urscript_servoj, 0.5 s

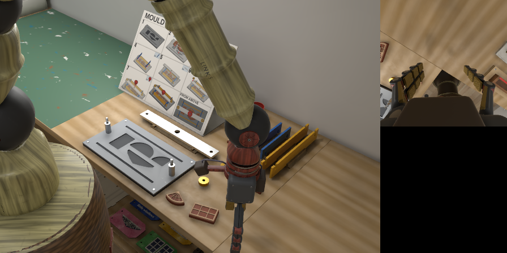R joints 8 9 38 106 -1 28 4, 483 -61 104, 0 -1 -100, -19 -98 1, 111. Torso joints 255. Base. Camera 319 -649 834, 8 79 -60, 100 -10 1
servoj([0.1327, 0.1520, 0.6605, 1.8465, -0.0133, 0.4806, 0.0711])
rq_move(41)
set_torso([0.255])
set_base([0.000, 0.000, 0.0000])

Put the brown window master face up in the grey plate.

servoj([-0.1007, 0.1369, 0.7306, 1.9202, 0.0095, 0.3546, 0.5112])
rq_move(139)
